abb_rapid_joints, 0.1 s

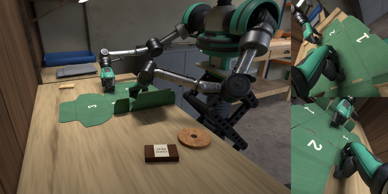R joints 55 23 -32 50 83 -84 -83, 575 -171 840, 0 14 -99, 4 99 14, 29, tips 16 16 107, 16 77 108, 6 44 74, -10 40 66, -21 39 60. L joints 39 24 -40 91 66 -76 -46, 472 32 838, 0 0 -100, -11 99 0, 26, tips 16 -18 106, 16 -76 107, 6 -43 74, -10 -40 66, -21 -39 60. Torso joints 277. Base. Camera 740 833 1241, -31 -86 -40, -94 34 -1
T_ROB_R: MoveAbsJ [54.7,23.3,-32.0,50.1,82.8,-84.2,-82.8], vmax, fine, tool0;
T_ROB_R: g_MoveTo 28.9;
T_ROB_R: Set_thumb [16.0,16.1,106.7];
T_ROB_R: Set_index [16.2,76.5,107.9];
T_ROB_R: Set_middle [6.2,43.7,74.4];
T_ROB_R: Set_ring [-9.6,40.3,66.2];
T_ROB_R: Set_little [-21.3,39.1,59.8];
T_ROB_L: MoveAbsJ [39.2,23.9,-40.2,90.6,65.8,-76.4,-46.2], vmax, fine, tool0;
T_ROB_L: g_MoveTo 26.4;
T_ROB_L: Set_thumb [15.9,-18.3,106.0];
T_ROB_L: Set_index [16.2,-76.2,106.7];
T_ROB_L: Set_middle [6.2,-43.2,74.5];
T_ROB_L: Set_ring [-9.9,-40.4,66.0];
T_ROB_L: Set_little [-21.4,-39.3,59.8];
Set_torso [277.2];
Set_base [0.0,0.0,0.0];

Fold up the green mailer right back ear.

T_ROB_R: MoveAbsJ [54.0,22.7,-28.0,48.2,88.1,-85.7,-85.7], vmax, fine, tool0;
T_ROB_R: g_MoveTo 27.9;
T_ROB_R: Set_thumb [16.6,16.7,106.3];
T_ROB_R: Set_index [15.8,77.2,108.4];
T_ROB_R: Set_middle [6.2,43.7,74.5];
T_ROB_R: Set_ring [-9.7,40.4,65.5];
T_ROB_R: Set_little [-20.8,39.3,59.2];
T_ROB_L: MoveAbsJ [38.8,23.8,-40.4,89.4,65.9,-76.0,-47.2], vmax, fine, tool0;
T_ROB_L: g_MoveTo 28.8;
T_ROB_L: Set_thumb [16.4,-16.6,106.7];
T_ROB_L: Set_index [15.4,-76.8,108.2];
T_ROB_L: Set_middle [6.2,-43.5,74.3];
T_ROB_L: Set_little [-20.7,-39.3,59.2];
Set_torso [276.3];
